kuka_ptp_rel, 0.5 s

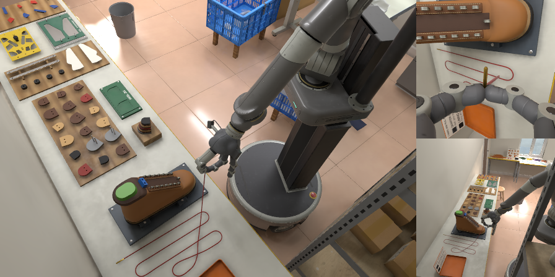R joints -53 24 -24 127 -57 -7 -105, 557 288 201, 51 24 -83, -78 -27 -56, 0, tips 0 -12 158, 30 106 171, 0 8 160, -30 106 171. Torso joints 866. Base. Camera 701 771 1128, -16 -55 -82, -98 21 5

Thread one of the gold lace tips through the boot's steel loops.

PTP_REL {A1 -0.88, A2 9.89, A3 -7.99, A4 -0.93, A5 13.07, A6 -18.56, A7 -8.58}
